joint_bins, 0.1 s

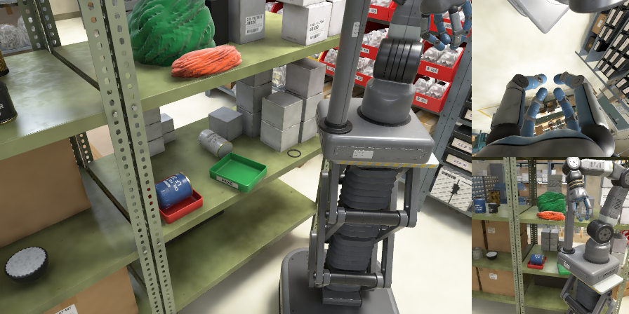R joints -158 -26 113 24 102 -111, -145 -31 638, 1 -43 -90, 4 -90 43, 20, tips 0 -17 123, 16 0 123, 0 17 123, -16 0 123. Torso joints 336. Camera -916 351 861, 82 6 -57, 8 -100 0

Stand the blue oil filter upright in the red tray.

128 127 131 128 125 127 41 128 128 128 128 128 128 128 128 128 128 128 128 121
